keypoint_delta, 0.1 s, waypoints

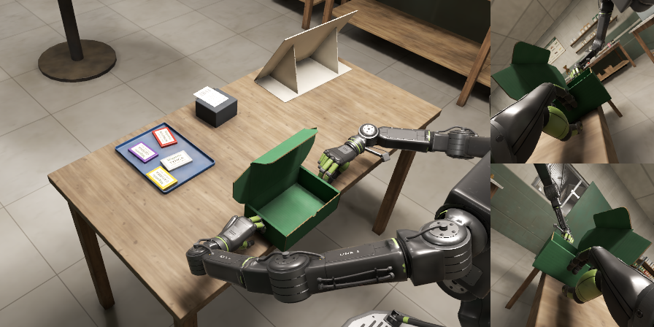R 313 1082 1066, -49 77 -42, -59 -64 -49, 30, tips 15 25 125, 24 69 125, 6 69 126, -10 40 67, -21 39 60. L 82 1089 844, 43 76 49, -51 65 -56, 31, tips 15 -24 124, 23 -69 125, 6 -70 125, -10 -40 66, -21 -39 59. Base. Camera 1921, 3 69 72, 100 -5 0

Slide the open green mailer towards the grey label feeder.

R495500495503503502498497497t500499500i501501500m500500500r500500500l500500500 L506499503503498504498504499t500500500r500500500l500500500 B500500500
